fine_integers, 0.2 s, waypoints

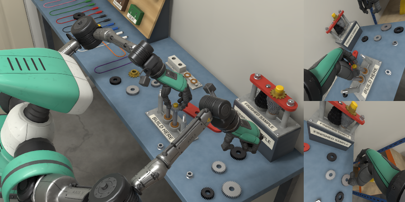R 707 -282 134, -1 0 -100, 99 -13 -1, 24, tips 17 20 107, 16 74 107, 6 44 74, -10 40 66, -21 39 60. L 601 -41 118, 4 -3 -100, -92 38 -5, 22, tips 14 -27 125, 21 -64 126, 4 -65 125, -12 -59 122, -27 -61 109. Base. Camera 230 -916 1001, 23 70 -67, 95 -31 1
70690,-28225,13405,-23541,-20677,76,2364,1655,1994,10680,1647,7354,10729,619,4362,7382,-979,4031,6589,-2112,3921,5957,60085,-4080,11821,-17374,25961,-686,2248,1442,-2707,12477,2133,-6429,12552,428,-6480,12543,-1212,-5851,12201,-2747,-6075,10941,0,0,0

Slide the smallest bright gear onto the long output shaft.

70703,-28207,13391,-23541,-20677,90,2397,1653,2022,10678,1634,7358,10722,621,4363,7392,-985,4048,6595,-2154,3874,5908,60158,-3993,8968,-17386,25959,-705,759,1511,-3863,12223,2081,-5711,12362,366,-6090,12366,-1214,-5909,12203,-2742,-6072,10942,4,4,-2
